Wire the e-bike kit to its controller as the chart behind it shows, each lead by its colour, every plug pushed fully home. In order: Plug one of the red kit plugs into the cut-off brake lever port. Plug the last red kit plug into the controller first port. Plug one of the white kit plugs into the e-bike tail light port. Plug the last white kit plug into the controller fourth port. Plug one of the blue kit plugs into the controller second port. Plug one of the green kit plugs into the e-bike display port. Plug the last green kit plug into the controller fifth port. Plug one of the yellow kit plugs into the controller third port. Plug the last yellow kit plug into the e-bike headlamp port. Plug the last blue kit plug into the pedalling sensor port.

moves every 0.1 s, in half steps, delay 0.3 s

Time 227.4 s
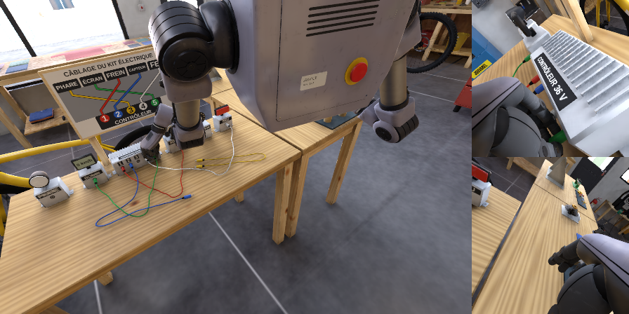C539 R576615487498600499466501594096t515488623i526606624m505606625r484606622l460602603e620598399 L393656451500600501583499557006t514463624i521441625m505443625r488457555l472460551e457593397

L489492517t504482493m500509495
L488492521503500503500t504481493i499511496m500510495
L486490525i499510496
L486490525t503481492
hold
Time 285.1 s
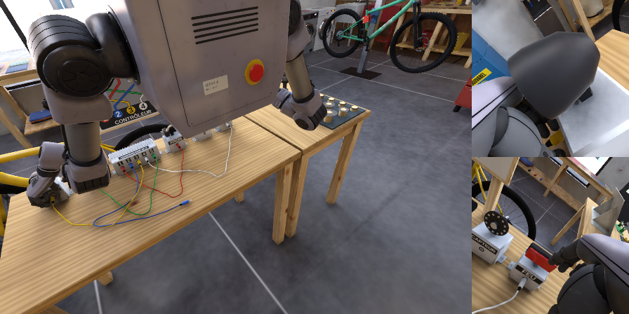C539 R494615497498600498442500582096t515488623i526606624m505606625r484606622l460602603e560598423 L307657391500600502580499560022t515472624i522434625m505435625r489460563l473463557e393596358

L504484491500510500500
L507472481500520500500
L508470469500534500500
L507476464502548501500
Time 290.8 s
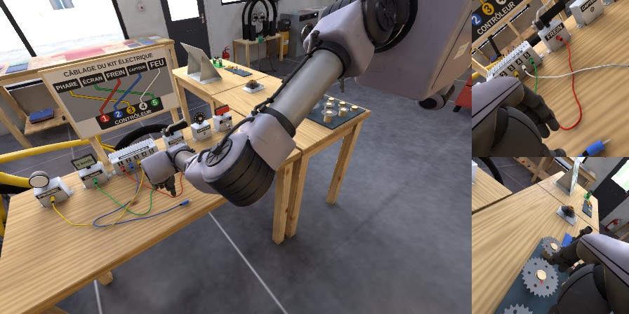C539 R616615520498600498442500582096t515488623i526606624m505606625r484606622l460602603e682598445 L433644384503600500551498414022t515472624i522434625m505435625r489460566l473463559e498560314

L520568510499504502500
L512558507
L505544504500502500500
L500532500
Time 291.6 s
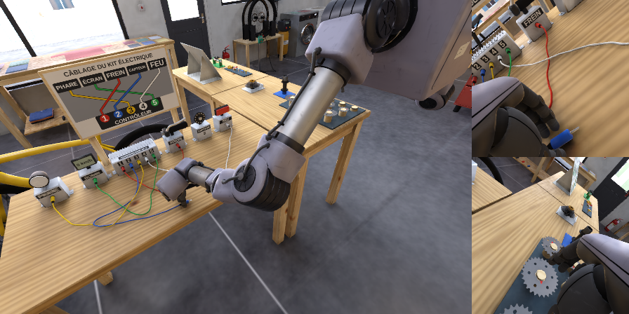C539 R616615520498600498442500582096t515488623i526606624m505606625r484606622l460602603e682598445 L438664386503600500547499412022t515472624i522434625m505435625r489460566l473463559e508580325

hold
Lm500500501
L501502496t500496500i500503500m500504500
hold
Lt500496500i500504500m500504500
L501502498t500496500i500504500m500504500
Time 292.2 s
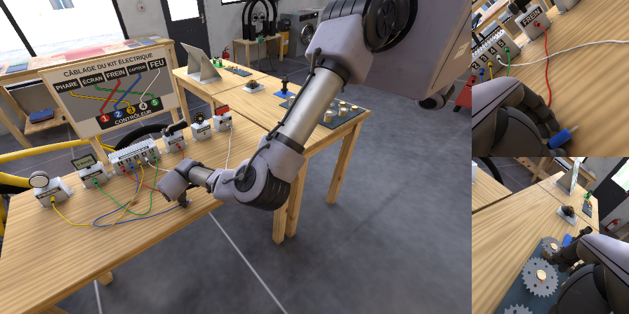C539 R616615520498600498442500582096t515488623i526606624m505606625r484606622l460602603e682598445 L438665386503600500547498412021t515472624i522435625m505435625r489460566l473463559e508581325

Lm500504500
Lt500497500i500504500m500504500
Lt500496500i500505500m500504500
Lt500501500m500499500
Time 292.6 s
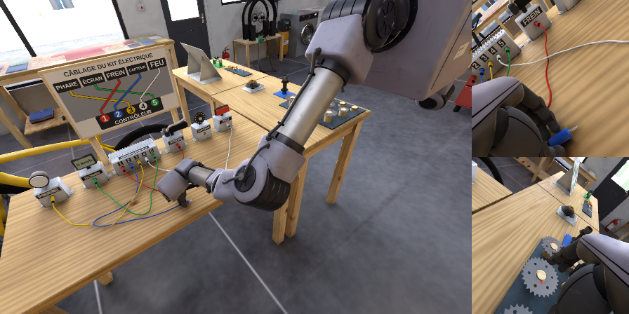C539 R616615520498600498442500582096t515488623i526606624m505606625r484606622l460602603e682598445 L438665386503600499547498412013t515467624i522438625m505440625r489460566l473463559e508580325

Li499505500
Lt500495499i500502499m500502499
Lt501490497i500503498m500505498r500500498l500499498
Lt501486496i500505498m500507498r500500497l500500497
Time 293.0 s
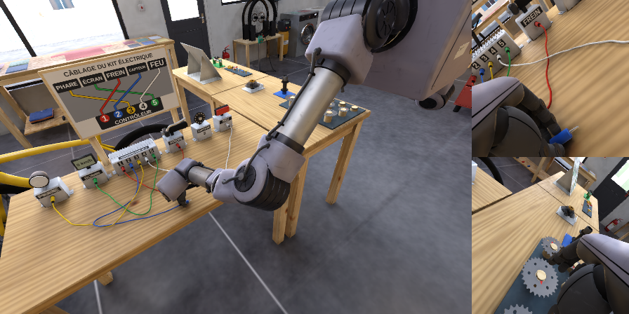C539 R616615520498600498442500582096t515488623i526606624m505606625r484606622l460602603e682598445 L438665386503600500547498412009t515466625i521441626m505443625r489460566l473463559e508580325

Lm500505498
Lt501489497i500506498r500500497l500500498
Lm500505498r500500497l500500498
Ll500500498
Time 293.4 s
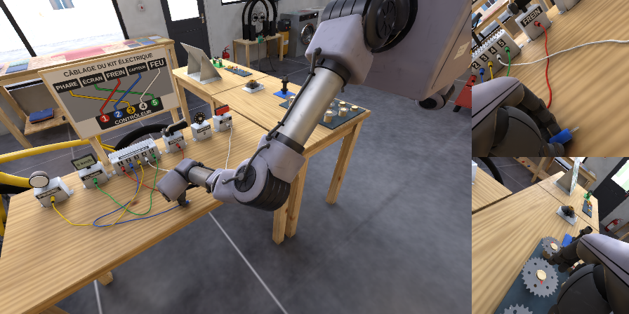C539 R616615520498600498442500582096t515488623i526606624m505606625r484606622l460602603e682598445 L438665386503600499547498412007t515464624i521441625m505443625r489460564l473462557e508580325

Lr500500497l500500498
hold
Lr500499497l500499498
L503504499
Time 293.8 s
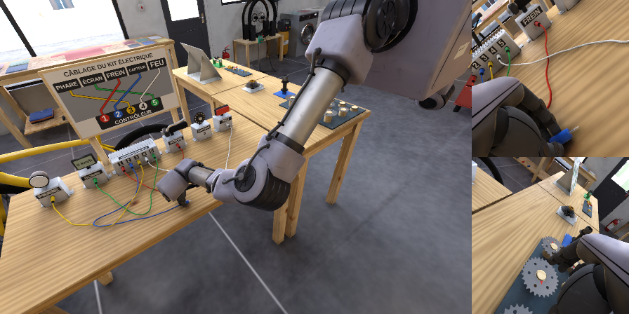C539 R616615520498600498442500582096t515488623i526606624m505606625r484606622l460602603e682598445 L438665386503600499547498412007t515464624i521442625m505443625r489460561l473463554e508580325

hold
Lr500499498l500499499
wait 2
L507482505500492500500
L513460511500480500500r500499500l500499499
L522460521500466500500
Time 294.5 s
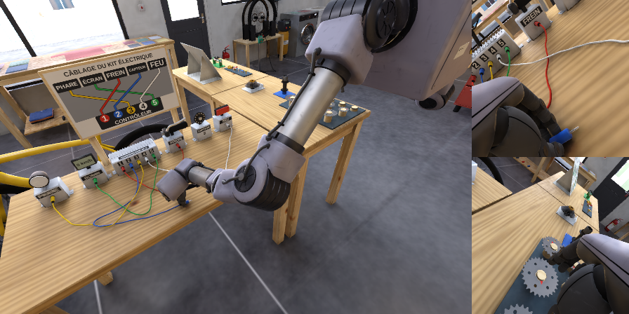C539 R616615520498600498442500582096t515488623i526606624m505606625r484606622l460602603e682598445 L438665386503600499547498412007t515464624i521442625m505443625r488458556l473461552e508580325

L533468532500452500500
L539480539500444500500
L537486538502442501500
L535488537501444503500
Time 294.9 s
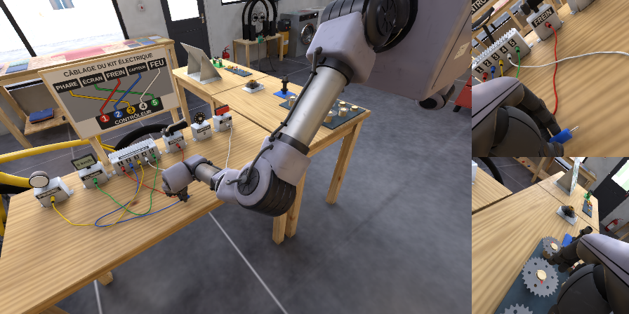C539 R616615519498600498442500582096t515488623i526606624m505606625r484606622l460602603e682598445 L440658388503600499560498420007t515464624i521442625m505443625r488457556l472460551e511579321

L536490535499444502500
L539490539500442500500
L537492538500444500500
L535490537500444500500
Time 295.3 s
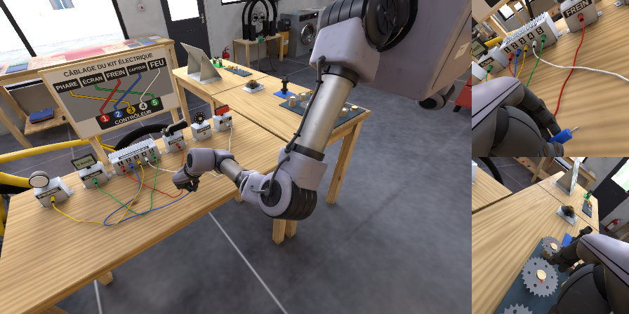C539 R616615520498600498442500582096t515488623i526606624m505606625r484606622l460602603e682598445 L448655396502600501587499451007t515464624i521442625m505443625r488457556l472460551e523589324

L537490538498444499500
L539492539498444499500
L537492538498446499500
L537492538498444499500
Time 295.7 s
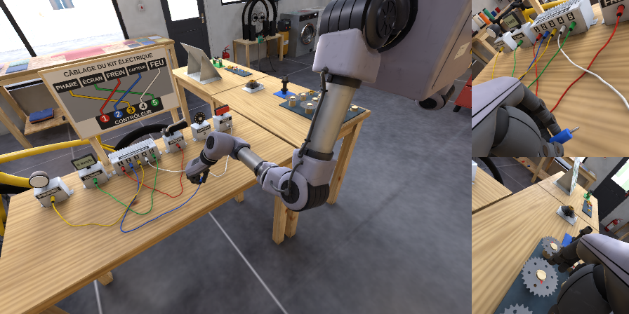C539 R616615520498600498442500582096t515488623i526606624m505606625r484606622l460602603e681598445 L456652404501600503600499493007t515464624i521442625m505443625r488457556l472460551e536601340

L535492537498444499500
L531492531498454499500
L524494522498468499500
L513498511498482499500
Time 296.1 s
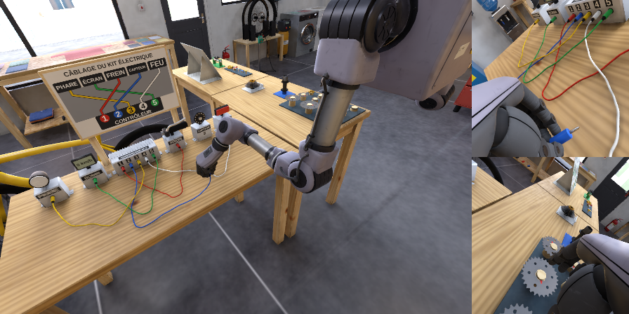C539 R616615520498600498442500582096t515488623i526606624m505606625r484606622l460602603e681598445 L464650412500600503594499535007t515464624i521442625m505443625r488457556l472460551e545606361

hold
hold
hold
Lt502490496m500506497
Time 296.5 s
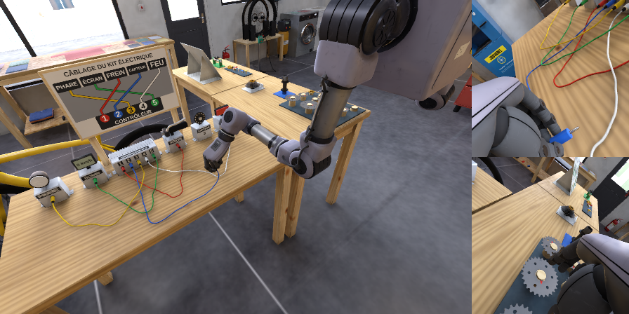C539 R616615520498600498442500582096t515488623i526606624m505606625r484606622l460602603e682598445 L469649417499600502581499558007t515464624i521442625m505443625r488457556l472460551e548607373

hold
hold
L498502499
hold
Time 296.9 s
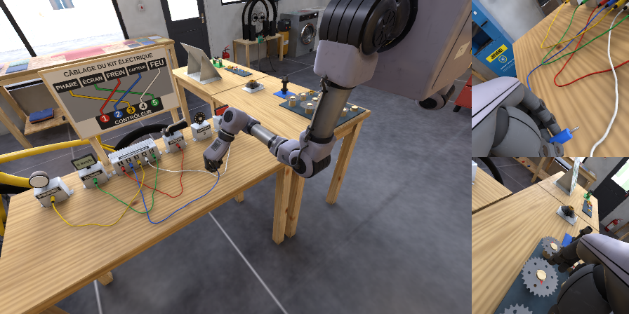C539 R616615520498600498442500582096t515488623i526606624m505606625r484606622l460602603e682598445 L469649417500600502581499558007t515464624i521442625m505443625r488457556l472460551e548606373

L500500500
hold
B501500500
B506496500
B516489500
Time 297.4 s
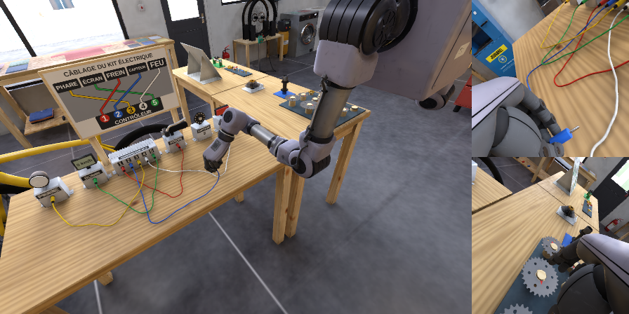C539 R616615520498600498442500582096t515488623i526606624m505606625r484606622l460602603e682598445 L469649417500600502581499558007t515464624i521442625m505443625r488457556l472460551e548606373

B528481500
B538474499
B544470499
B549467499
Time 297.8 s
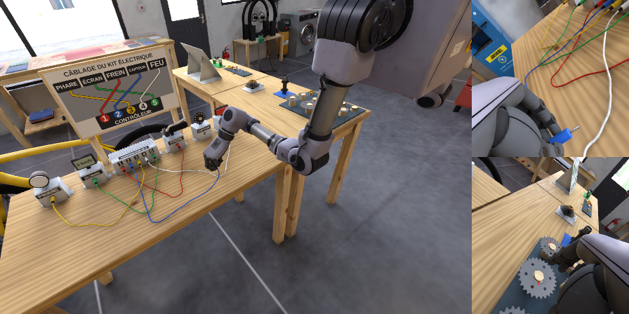C539 R616615524498600498442500582096t515488623i526606624m505606625r484606622l460602603e681598449 L469649422500600502581499558007t515464624i521442625m505443625r488457556l472460551e548606376

B549467499
B548467499
B544470500
B536476500
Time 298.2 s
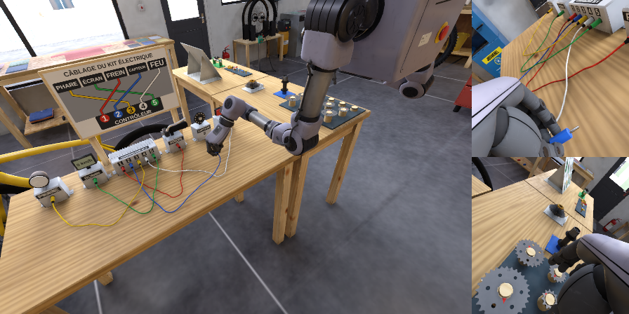C539 R615615549498600498443500582096t515488623i526606624m505606625r484606622l460602603e681598471 L469649447500600502582499558007t515464624i521442625m505443625r488457556l472460551e547606399

B526482500
B516489500
hold
hold
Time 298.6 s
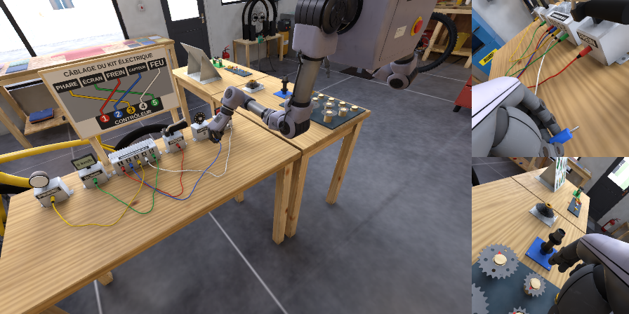C539 R615615571498600498443500582096t515488623i526606624m505606625r484606622l460602603e681598495 L468649469500600502582499558007t515464624i521442625m505443625r488457556l472460551e547606423

hold
hold
hold
hold
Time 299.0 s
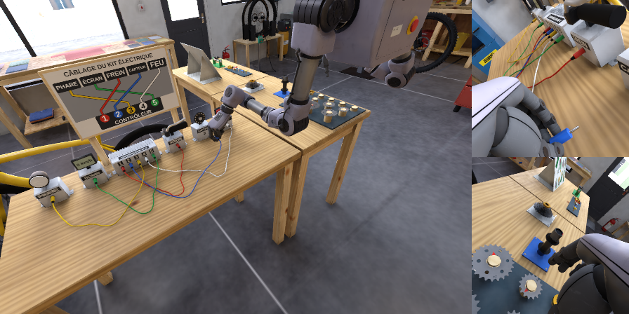C539 R615615574498600498443501582096t515488623i526606624m505606625r484606622l460602603e681598500 L468649472500600502582499558007t515464624i521442625m505443625r488457556l472460551e547606428

L487508512
L474518529498498499500
L463522541
L460524547498498499500
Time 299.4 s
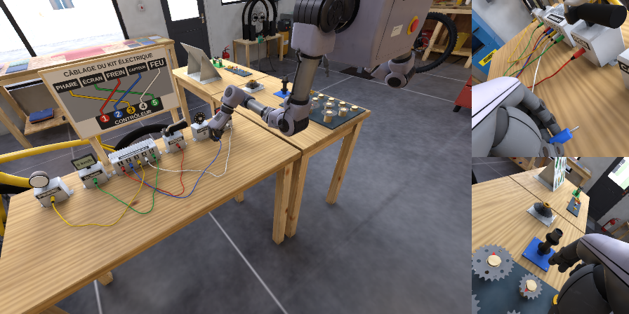C539 R615615574498600498443500582096t515488623i526606624m505606625r484606622l460602603e681598499 L468649472500600502582499558007t515464624i521442625m505443625r488457556l472460551e547606427

L460524549
L460518549
L470508538
L478502528
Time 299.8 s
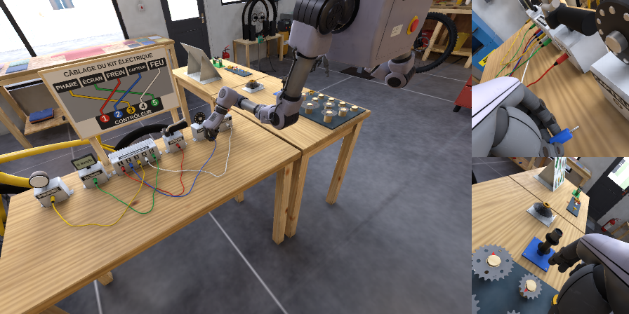C539 R615615574498600498443500582096t515488623i526606624m505606625r484606622l460602603e681598499 L460655481500600500581500559007t515464624i521442625m505443625r488457556l472460551e540604437

L489500517
L493500512
L495500507
hold
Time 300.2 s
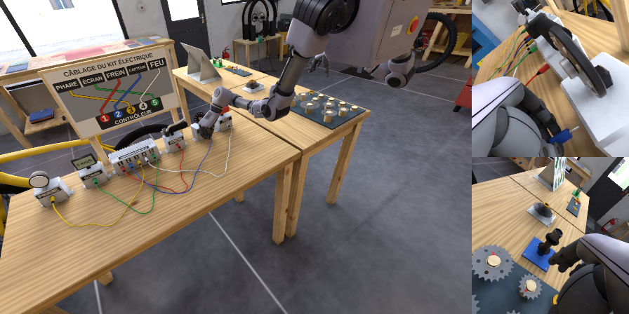C539 R615615574498600498443500582096t515488623i526606624m505606625r484606622l460602603e681598499 L454656489500600500581500559007t515464624i521442625m505443625r488457556l472460551e533601446

L500500500
hold
hold
hold
hold
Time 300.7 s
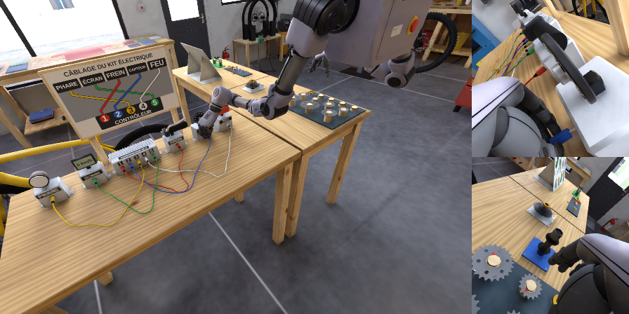C539 R615615574498600498443500582096t515488623i526606624m505606625r484606622l460602603e681598499 L453656490500600500581500559007t515464624i521442625m505443625r488457556l472460551e532600448

L503500499
Lt501490497m500506497
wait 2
L497500501
hold
L497498503
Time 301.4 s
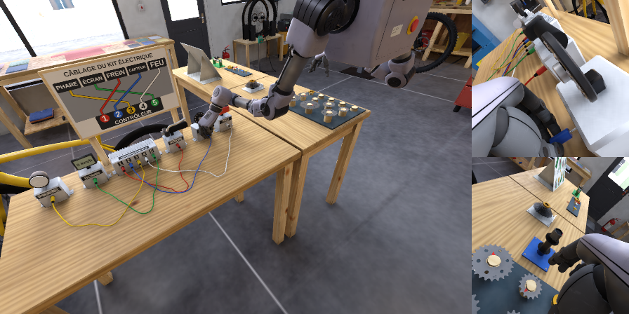C539 R615615574498600498443500582096t515488623i526606624m505606625r484606622l460602603e681598499 L453656490500600500581500559007t515464624i521442625m505444624r488457556l472460551e532600447

L496500505
hold
hold
L500498500
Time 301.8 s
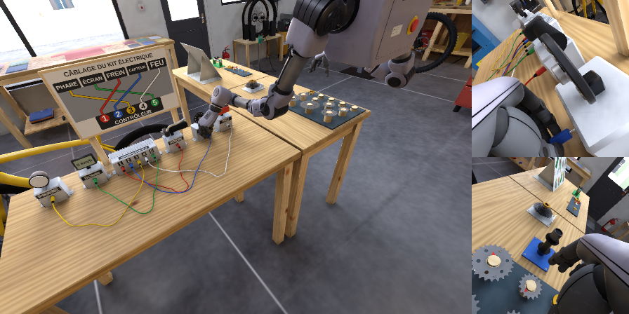C539 R615615574498600498443500582096t515488623i526606624m505606625r484606622l460602603e681598499 L453656490500600500581500559007t515464624i521442625m505444624r488457556l472460551e532600448

hold
hold
L498500506
L495500509
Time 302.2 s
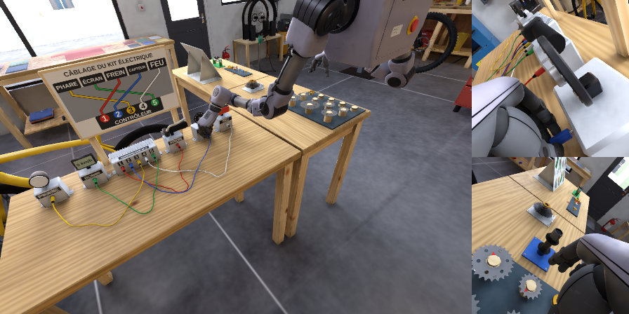C539 R615615574498600498443500582096t515488623i526606624m505606625r484606622l460602603e681598499 L453656491500600500581500559007t515464624i521442625m505444624r488457556l472460551e531599448

L494498510502500501500
L495498509
L496498509
hold
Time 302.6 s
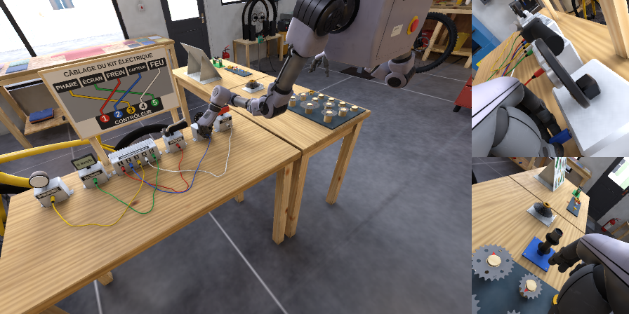C539 R615615574498600498443500582096t515488623i526606624m505606625r484606622l460602603e681598499 L452656491500600500581500559007t515464624i521442625m505444624r488457556l472460551e531599449

hold
L499498504
hold
L498498506t502486496i500507498m500508496
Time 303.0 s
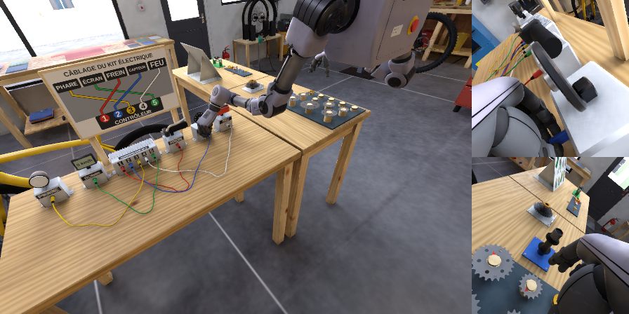C539 R615615574498600498443500582096t515488623i526606624m505606625r484606622l460602603e681598499 L452656492500600501581500559007t515464624i521442625m505444624r488457556l472460551e530598450

L496498509502500501500t502485496
L493498512t502485495
L492496514
L492496514
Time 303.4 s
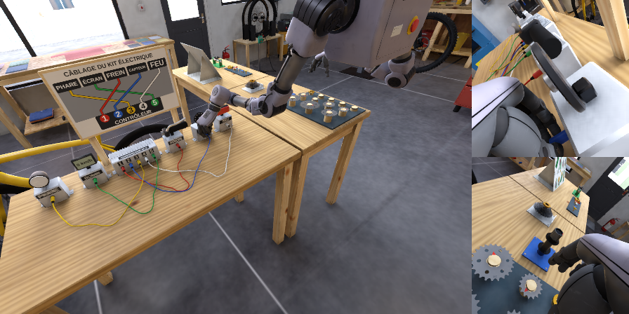C539 R615615574498600498443500582096t515488623i526606624m505606625r484606622l460602603e681598499 L452656492500600501581500559006t515464624i521442625m505444624r488457556l472460551e530598450

hold
hold
hold
L492494514504502501500t504483494i499509497m500510495
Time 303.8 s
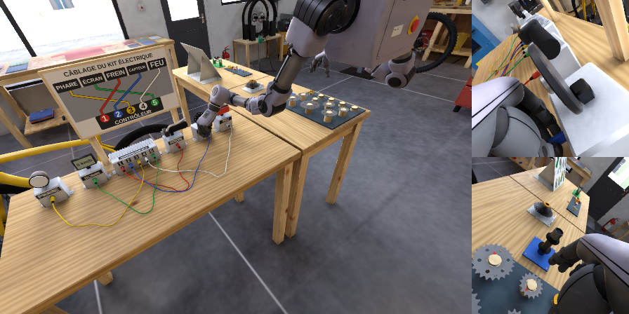C539 R615615573498600498443501582096t515488623i526606624m505606625r484606622l460602603e681598499 L451656493500600500581500559006t514464624i521442625m505443624r488457556l472460551e530598451

L491492518t504481493m500511494
L489492522i499510496
L486492525t505481493
L487494523505500504500
L491494518m500511495
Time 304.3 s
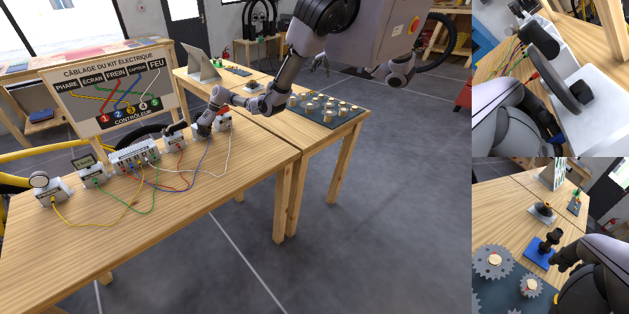C539 R615615573498600498443501582096t515488623i526606624m505606625r484606622l460602603e681598499 L451656493500600501581499559006t514464624i521442625m505443624r488457556l472460551e529598451

L491492518504502501500t503479492m500509497
hold
hold
L497498507500500500500t505481493m500511495
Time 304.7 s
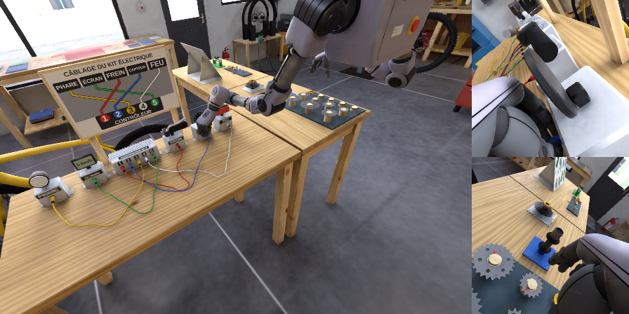C539 R616615573498600498443501582096t515488623i526606624m505606625r484606622l460602603e681598499 L450656494500600501581500559006t514464624i521443625m505443624r488457556l472460551e529597452

L505508493t503491497i500503499m500507497
L509510488497500497500t502497499i500501500m500504498r500501501l500500501
L512512485t501500500i500499501m500502499r500501503l500501502
Lr500502504l500501503
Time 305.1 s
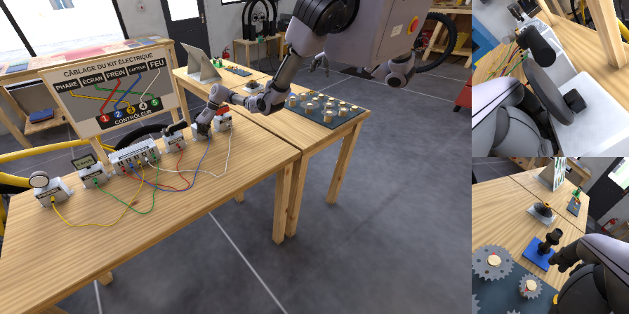C539 R615615574498600498443500582096t515488623i526606624m505606625r484606622l460602603e681598499 L450655495499600502581499559000t514457622i521447623m505445625r488457556l472460551e529597452

L508512490l500501503
Lr500501502l500501503
Lr500500502
L503502499500500500500
